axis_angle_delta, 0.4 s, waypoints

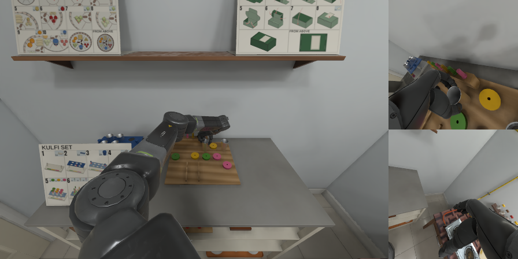R 352 -234 587, 0 0 -100, 100 0 0, 96, tips 15 -12 123, 21 106 124, 4 106 125, -13 107 122, -28 104 102. L 527 532 89, 0 0 -100, 26 -96 0, 39, tips 15 -19 124, 24 -73 126, 6 -73 126, -10 -40 66, -21 -39 59. Base. Head 50 35. Camera 48 68 664, 52 63 -58, 77 -64 0

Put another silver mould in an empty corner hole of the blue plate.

right position: 0.0 0.0 0.0; rotation: -0.43 -0.90 0.01 0.1
left position: 0.0 0.0 0.0; gripper: 2.2; thumb: 0.1 -1.5 -0.3; index: -0.1 0.9 -0.2; middle: 0.0 0.8 -0.3; ring: 0.0 0.0 -0.5; little: 0.1 0.0 -0.5
base: 0.0 0.0 0.0
